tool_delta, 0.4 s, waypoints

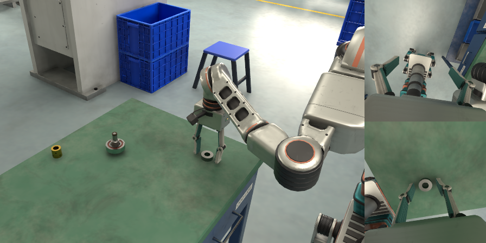R 113 697 868, -1 100 0, -83 0 56, 66. L 499 415 398, 0 100 0, -83 0 56, 144. Camera 718, 3 56 83, 100 -5 0

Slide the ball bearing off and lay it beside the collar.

R501502475500500500522
